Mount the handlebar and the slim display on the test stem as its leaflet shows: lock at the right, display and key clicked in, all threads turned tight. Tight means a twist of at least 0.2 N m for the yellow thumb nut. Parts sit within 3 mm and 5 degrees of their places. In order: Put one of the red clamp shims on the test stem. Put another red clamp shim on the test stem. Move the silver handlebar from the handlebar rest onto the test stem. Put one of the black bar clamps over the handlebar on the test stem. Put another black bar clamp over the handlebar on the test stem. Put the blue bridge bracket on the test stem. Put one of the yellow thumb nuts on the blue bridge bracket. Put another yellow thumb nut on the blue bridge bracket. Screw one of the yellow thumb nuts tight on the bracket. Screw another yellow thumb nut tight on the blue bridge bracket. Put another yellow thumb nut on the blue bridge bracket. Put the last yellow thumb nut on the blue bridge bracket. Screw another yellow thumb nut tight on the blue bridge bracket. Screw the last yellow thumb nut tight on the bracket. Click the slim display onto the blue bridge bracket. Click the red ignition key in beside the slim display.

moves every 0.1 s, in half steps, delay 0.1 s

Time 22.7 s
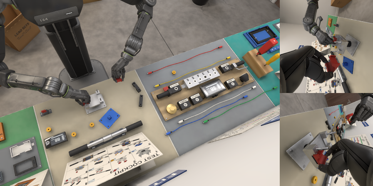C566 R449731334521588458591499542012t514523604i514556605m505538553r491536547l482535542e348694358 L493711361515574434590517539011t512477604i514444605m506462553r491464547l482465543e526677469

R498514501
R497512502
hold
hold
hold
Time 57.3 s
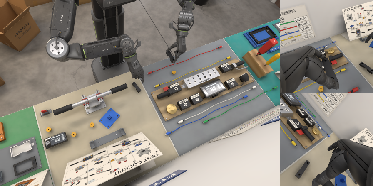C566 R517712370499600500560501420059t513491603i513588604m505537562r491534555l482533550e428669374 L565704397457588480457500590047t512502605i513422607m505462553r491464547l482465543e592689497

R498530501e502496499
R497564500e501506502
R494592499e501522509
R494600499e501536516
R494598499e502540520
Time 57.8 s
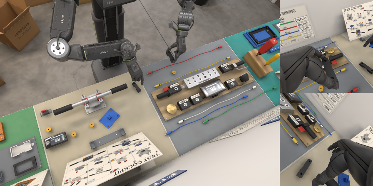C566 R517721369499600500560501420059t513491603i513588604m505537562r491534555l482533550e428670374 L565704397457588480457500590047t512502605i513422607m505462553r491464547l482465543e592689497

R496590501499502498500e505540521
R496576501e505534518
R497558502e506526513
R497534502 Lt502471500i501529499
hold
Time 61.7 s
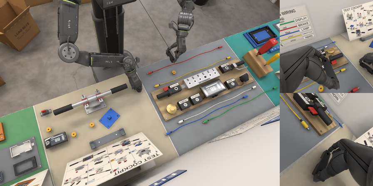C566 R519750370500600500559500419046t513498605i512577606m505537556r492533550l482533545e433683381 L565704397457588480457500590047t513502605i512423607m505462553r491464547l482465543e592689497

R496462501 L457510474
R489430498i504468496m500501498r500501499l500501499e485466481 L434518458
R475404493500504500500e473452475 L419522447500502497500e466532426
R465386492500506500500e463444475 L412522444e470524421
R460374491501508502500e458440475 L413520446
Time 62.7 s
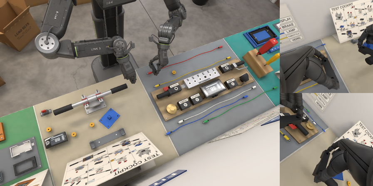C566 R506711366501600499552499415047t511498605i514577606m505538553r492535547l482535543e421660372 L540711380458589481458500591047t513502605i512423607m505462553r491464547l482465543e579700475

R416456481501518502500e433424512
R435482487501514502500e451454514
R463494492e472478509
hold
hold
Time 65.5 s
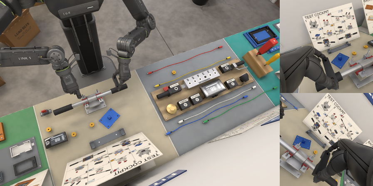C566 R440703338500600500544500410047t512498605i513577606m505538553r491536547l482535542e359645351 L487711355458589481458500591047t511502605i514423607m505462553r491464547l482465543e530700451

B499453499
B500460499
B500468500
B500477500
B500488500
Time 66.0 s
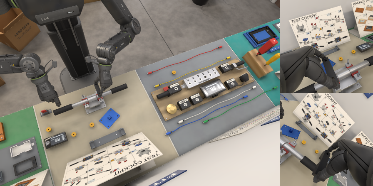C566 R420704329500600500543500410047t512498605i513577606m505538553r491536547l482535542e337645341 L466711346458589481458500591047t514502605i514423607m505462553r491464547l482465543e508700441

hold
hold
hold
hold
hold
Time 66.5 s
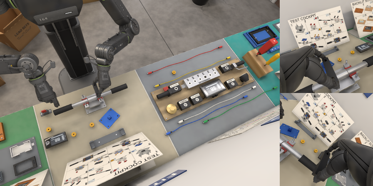C566 R419703329500600500543500410047t512498605i513577606m505538553r491536547l482535542e334645339 L466711345458589481458500591047t514502605i514423607m505462553r491464547l482465543e505700439

hold
hold
hold
L508516504
L512532504
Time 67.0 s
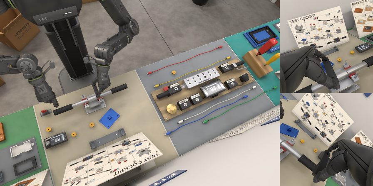C566 R418704328500600500543500410047t512498605i513577606m505538553r491536547l482535542e334645339 L465711345458589481458500591047t514502605i514423607m505462553r491464547l482465543e505700439

L509540503
L505536504
L502522503
hold
hold
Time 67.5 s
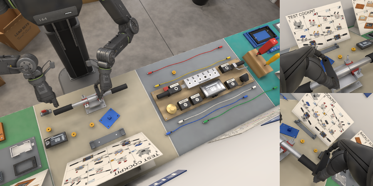C566 R418704328500600500543500410047t512498605i513577606m505538553r491536547l482535542e334645339 L467718345458589481458500591047t514502605i514423607m505462553r491464547l482465543e504701442

hold
L500504500499500506500
L502506499499500508500
L503508500499500508500
hold
L501504502
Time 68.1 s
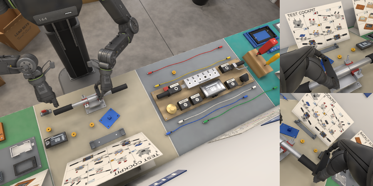C566 R418704328500600500543500410047t512498605i513577606m505538553r491536547l482535542e334645339 L467719345455587480458499591047t514502605i514423607m505462553r491464547l482465543e504701443

L500502500
hold
L497500502
hold
L498500504
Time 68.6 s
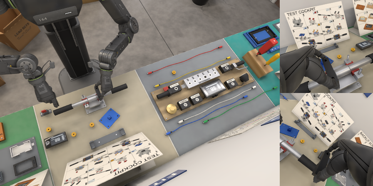C566 R418704328500600500543500410047t512498605i513577606m505538553r491536547l482535542e334645339 L467720345454587480458499591047t514502605i514423607m505462553r491464547l482465543e504701444

L500502503
L500504503
hold
hold
L501500502
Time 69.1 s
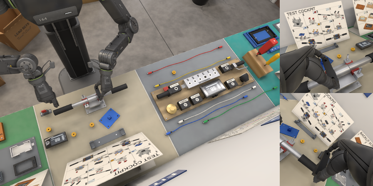C566 R418704328500600500543500410047t512498605i513577606m505538553r491536547l482535542e334645339 L467721345454587480458499591047t514502605i514423607m505462553r491464547l482465543e504701444

hold
hold
L500494503
L500488503
L500484503
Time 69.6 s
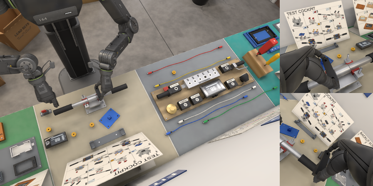C566 R418704328500600500543500410047t512498605i513577606m505538553r491536547l482535542e334645339 L467721345454587480458499591047t514502605i514423607m505462553r491464547l482465543e504701444

L500484503
hold
hold
hold
hold
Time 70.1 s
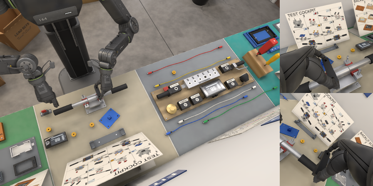C566 R418704328500600500543500410047t512498605i513577606m505538553r491536547l482535542e334645339 L467719345454587480458499591047t514502605i514423607m505462553r491464547l482465543e504701444

L501500502495500506500
L501504502491498511500
L502506503491498511500
L501506504
hold
L498502501
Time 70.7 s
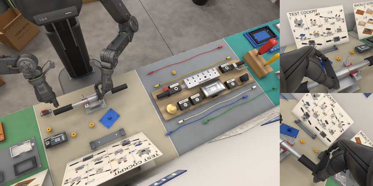C566 R418703328500600500543500410047t512498605i513577606m505538553r491536547l482535542e334645339 L467719345450583476458501591047t514502605i514423607m505462553r491464547l482465543e504702446

hold
hold
L498500504
hold
L500504503
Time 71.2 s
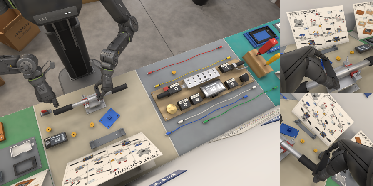C566 R418704328500600500543500410047t512498605i513577606m505538553r491536547l482535542e334645339 L467720345450583476458501591047t514502605i514423607m505462553r491464547l482465543e504702447

L501506502
hold
Lt499470500
hold
hold
L500498503
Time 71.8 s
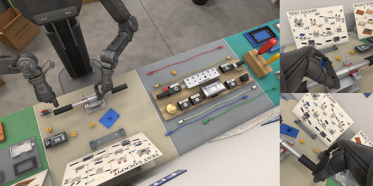C566 R418703328500600500543500410047t512498605i513577606m505538553r491536547l482535542e334645339 L467720345450583476458501591047t515502605i514423607m505462553r491464547l482465543e504702447

L500492503
L501488502
L500486500
hold
hold
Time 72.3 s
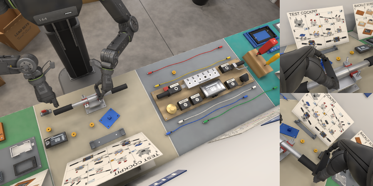C566 R418704328500600500543500410047t512498605i513577606m505538553r491536547l482535542e334645339 L467719345450583476458501591047t513502605i514423607m505462553r491464547l482465543e504702446

L500496503
hold
hold
L500502503500500503500
Rt503530500 L500506503499498506500
L501508504
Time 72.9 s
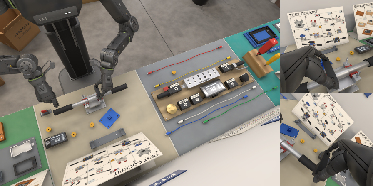C566 R418704328500600500543500410047t512498605i513577606m505538553r491536547l482535542e334645339 L467718345449583476458501591047t513502605i514423607m505462553r491464547l482465543e504702446

L501506504
L500504503
hold
Rt500530500 L498502501
hold
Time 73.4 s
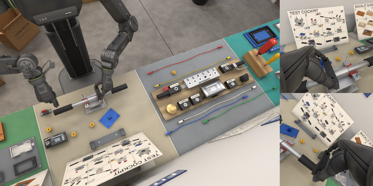C566 R418704328500600500543500410047t514498605i512577606m505538553r491536547l482535542e334645339 L467720345448582475457500590047t513502605i514423607m505462553r491464547l482465543e503702447

Lt502471500
L500502503
L500504503
Rt499530500 L500506503
hold
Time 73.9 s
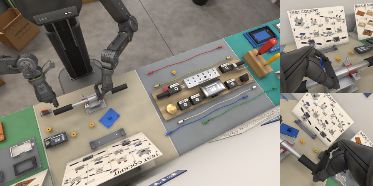C566 R418704328500600500543500410047t514498605i512577606m505538553r491536547l482535542e334645339 L467720345448582475457500590047t514502605i514423607m505462553r491464547l482465543e503702447

hold
L500498503
L500492503
L500488503
L498486501
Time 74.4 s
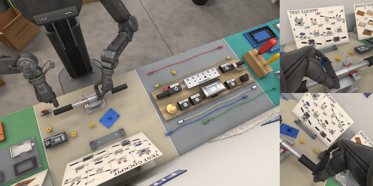C566 R418704328500600500543500410047t513498605i512577606m505538553r491536547l482535542e334645339 L467720345448582475457500590047t514502605i514423607m505462553r491464547l482465543e503702447

hold
hold
hold
hold
L501502502
L502504503497502500500
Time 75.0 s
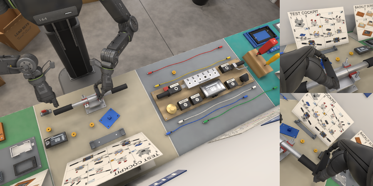C566 R418704328500600500543500410047t513498605i512577606m505538553r491536547l482535542e334645339 L467718345448582475457500590047t514502605i514423607m505462553r491464547l482465543e504702447

L502506503
hold
L501504502
hold
L498502501
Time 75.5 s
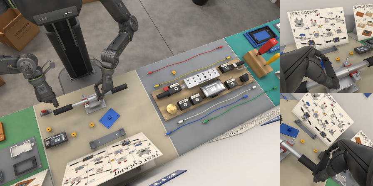C566 R418704328500600500543500410047t513498605i512577606m505538553r491536547l482535542e334645339 L467720345448581475458501591047t514502605i514423607m505462553r491464547l482465543e504702448

L497500502
L498500504
hold
L500504503
hold
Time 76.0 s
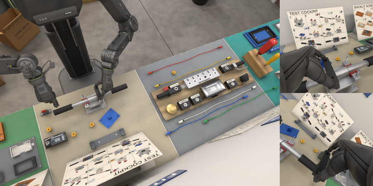C566 R418704328500600500543500410047t513498605i512577606m505538553r491536547l482535542e334645339 L467720345448581475458501591047t514502605i514423607m505462553r491464547l482465543e504702448

L501504502
hold
hold
L498498501
L498494501
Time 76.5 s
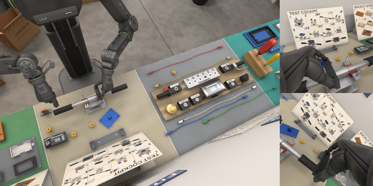C566 R418703328500600500543500410047t513498605i512577606m505538553r491536547l482535542e334645339 L467720345448581475458501591047t515502605i514423607m505462553r491464547l482465543e504702448

L498488501
L501486502
hold
L500494503
hold
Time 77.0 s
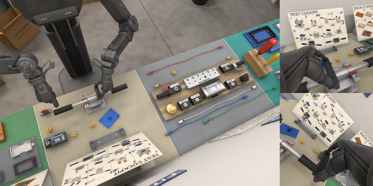C566 R418704328500600500543500410047t513498605i512577606m505538553r491536547l482535542e334645339 L467718345448581475457501591047t514502605i514423607m505462553r491464547l482465543e504702447

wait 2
L498500501499498488500
L498502501499498481500
L498504501499498481500
L500506503
L500504503
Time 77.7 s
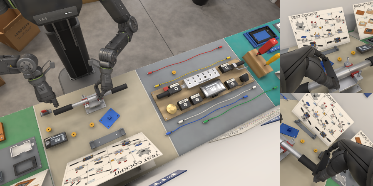C566 R418704328500600500543500410047t513498605i512577606m505538553r491536547l482535542e334645339 L467719345455585474457505590047t514502605i514423607m505462553r491464547l482465543e503702446

L498502501
L498502501
hold
hold
L501500504
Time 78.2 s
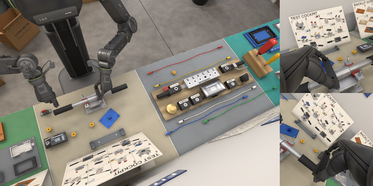C566 R418704328500600500543500410047t513498605i512577606m505538553r491536547l482535542e334645339 L467720345456586474457505590047t513502605i514423607m505462553r491464547l482465543e502703446

L501502504
L500504503
hold
hold
hold
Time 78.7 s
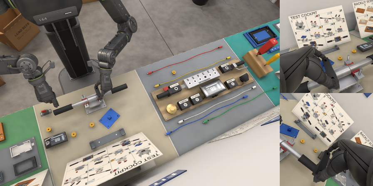C566 R418704328500600500543500410047t513498605i512577606m505538553r491536547l482535542e334645339 L467721345456586474457505590047t513502605i514423607m505462553r491464547l482465543e502703447

L501512502
L500524503
Rt499530500 L500532503499500498500
L500532503
L500526503500500497500
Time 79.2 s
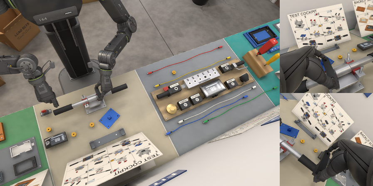C566 R418704328500600500543500410047t512498605i512577606m505538553r491536547l482535542e334645339 L467724345457586474457506590047t513502605i514423607m505462553r491464547l482465543e501704448

L498518501
Rt502529500
hold
hold
L501502502502500503500
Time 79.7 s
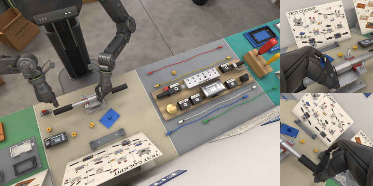C566 R418703328500600500543500410047t511498605i513577606m505538553r491536547l482535542e334645339 L467728345458587474457506590047t514502605i514423607m505462553r491464547l482465543e500704448

L501504502505500504500
hold
Rt503530501
hold
L498500501500500500500
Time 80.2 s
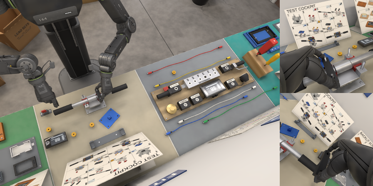C566 R418704328500600500543500410047t512498605i513577606m505538553r491536547l482535542e334645339 L467728345456587476457503590047t515502605i514423607m505462553r491464547l482465543e501704447

Lt499471500e505496497
hold
hold
hold
Lt499478501i500521500
Lt500493501i500507501
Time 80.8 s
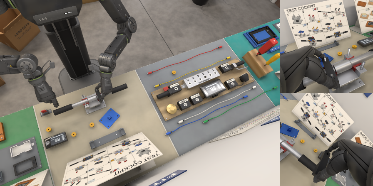C566 R418704328500600500543500410047t512498605i513577606m505538553r491536547l482535542e334645339 L467728345456587477457502590047t514502605i514423607m505462553r491464547l482465543e501703447

Lt500501500i500499500
Lt500502500
L501500502t500502500i501499500
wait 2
Li500501500
R505500504 L500496503
R535512512e541498481 L502480503
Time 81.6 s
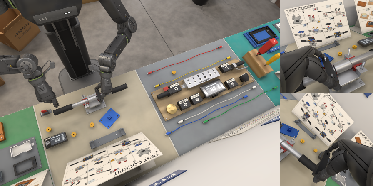C566 R418704328500600500543500410047t512498605i513577606m505538553r491536547l482535542e334645339 L467728345456587476457503590052t514506605i514420607m505462553r491464547l482465543e501703447

R569526522499502498500e586492467 L506460505498502497500
R598536529e628482460 L522450511491508487500i499500500
R611540533496502498500e649470465 L540452519485514479500i499498499
R612540534e655468477 L549458525481520472500t499501500i499494499m500501504r500502502l501502502
R601540532496502498500e645474491 L551462528478522469500t499502499i500493498m500502506r500502505l500501504
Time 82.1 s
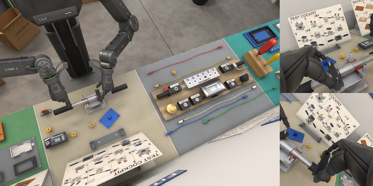C566 R433709332501600499542499409047t512498605i513577606m505538553r491536547l482535542e353642334 L470721346461588474461509591050t514505605i513423607m505462553r491464547l482465543e506701448

R573540525 L551466528478522469500t499503499i500492498m500501506r500501504l500501503
R545540515 L553468527478520469500i499493498m500500505l500501505
R518528509499500498500 L552468525478520469500m500500504r500500502
R505514504 L552468525477520467500
L552470525477522467500
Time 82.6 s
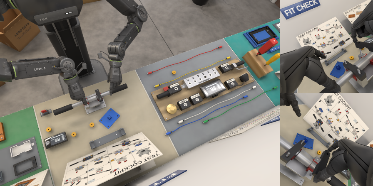C566 R448718337501600498541497409047t512498605i513577606m505538553r491536547l482535542e374642333 L483714351478591465480531593056t513508604i513415605m505463561r491466552l482468548e517691458

L553470527478522469500r500500502l501500501
L553470527479520470500
L546472524481518472500
L530482515486512480500r500500502
L513490508
